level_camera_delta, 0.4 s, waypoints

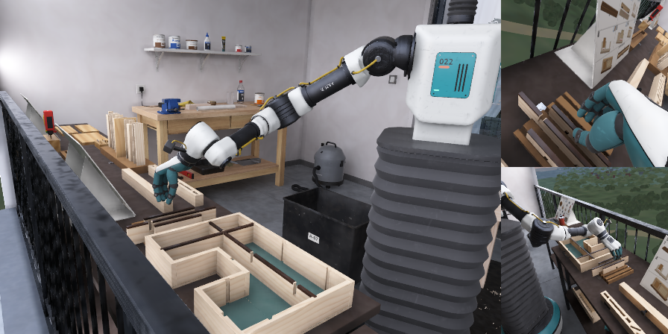R -241 392 1005, -10 99 -13, -82 -1 57, 17, tips 15 31 124, 21 63 126, 4 63 125, -13 63 121, -27 65 109. Base. Camera 509, 1 28 96, 100 -3 0

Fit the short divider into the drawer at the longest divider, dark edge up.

R517501522498538501499t500499500i500500500m500500500r500500500l500500500 B500500500
